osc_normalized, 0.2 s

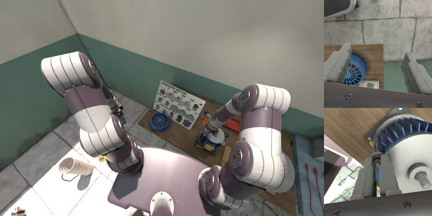R 369 -196 201, 0 0 -100, 66 -75 0, 12. L 269 378 297, 1 0 -100, 47 88 0, 80. Base. Camera 11 20 914, 55 16 -82, 27 -96 0

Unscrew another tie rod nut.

[0.000, 0.000, 0.000, -0.001, 0.001, 0.583, 1.00, 0.000, 0.000, 0.000, 0.000, 0.000, 0.000, -0.70, 0.000, 0.000, 0.000]
